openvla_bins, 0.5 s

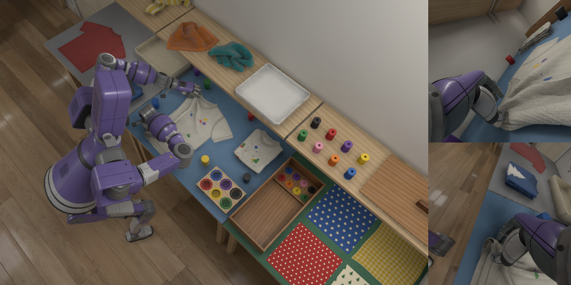R -347 -59 1843, 14 71 69, -43 -58 69, 31, tips 15 23 125, 21 70 125, 4 70 125, -12 69 122. L -110 -264 1955, 42 34 84, -90 9 42, 30, tips 15 -25 124, 21 -70 125, 4 -70 125, -13 -69 122. Base. Camera 2353, 1 -47 -88

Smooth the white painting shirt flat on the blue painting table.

128 127 125 128 128 128 82 128 128 128 128 128 128 128 128 128 128 128 128 128 127 125 128 128 128 83 128 128 128 128 128 128 128 128 128 128 128 128 128 128 128
